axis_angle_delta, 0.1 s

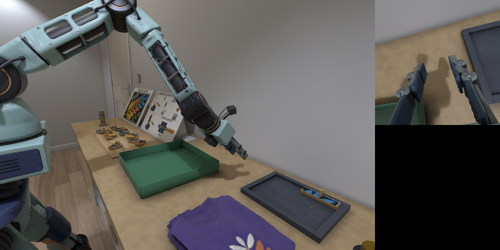R 662 -231 104, 73 -2 -69, -2 -100 2, 44. Base. Camera 137 -635 385, 57 78 -27, 81 -59 0

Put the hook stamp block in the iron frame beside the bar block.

position: -2.2 6.1 -0.1; rotation: 0.11 0.05 0.99 6.2
base: 0.0 0.0 0.0
